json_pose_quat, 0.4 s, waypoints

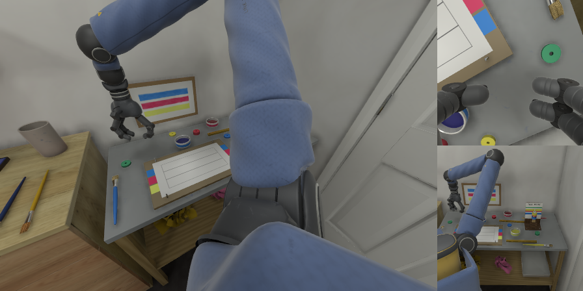R 657 -400 138, -1 -1 -100, 92 40 -2, 49, tips 0 -36 159, 15 35 161, -15 35 160. Base. Head -63 37. Camera 94 -83 504, 36 -71 -61, -89 -46 0
{"arm": {"position": [0.657, -0.400, 0.138], "rotation": [0.004, -0.549, -0.836, 0.007], "gripper": 0.049, "thumb": [0.000, -0.036, 0.159], "index": [0.015, 0.035, 0.161], "middle": [-0.015, 0.035, 0.160]}, "base": [0.000, 0.000, 0.000], "head": [-1.098, 0.647]}

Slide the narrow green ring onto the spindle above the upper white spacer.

{"arm": {"position": [0.720, -0.333, 0.039], "rotation": [0.001, -0.563, -0.827, 0.002]}}
